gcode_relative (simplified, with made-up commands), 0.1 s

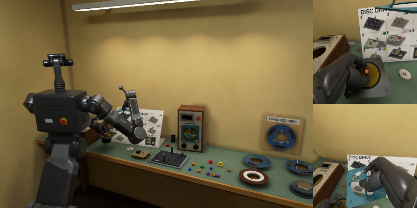R 399 -263 313, 17 62 -76, 97 -26 0, 12, tips 15 28 124, 15 66 125, 7 45 63, -10 43 56, -22 42 51. L 321 -123 116, 8 -50 -86, -99 -17 0, 17, tips 14 -30 124, 23 -62 125, 6 -63 125, -10 -41 57, -21 -41 52. Base. Camera -1314 -907 836, 94 21 -26, 21 -98 -2

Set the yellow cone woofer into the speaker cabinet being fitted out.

T1 G91 G1 X0.0 Y0.0 Z0.0 A0.0 B0.0 C0.0 S0.0
T2 G91 G1 X5.6 Y8.7 Z21.2 A-0.1 B0.0 C-0.2 S2.5
